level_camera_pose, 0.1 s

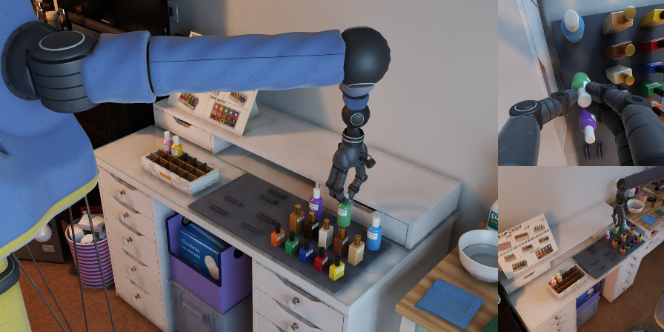R 278 991 1485, -3 100 -1, -83 -3 -56, 9, tips 0 -16 176, 15 15 178, -15 15 178. Base. Camera 1136, -1 51 86, 100 1 0
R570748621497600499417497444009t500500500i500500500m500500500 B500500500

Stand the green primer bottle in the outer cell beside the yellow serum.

R566736623497600498417497444000t500508496i500493497m500495498
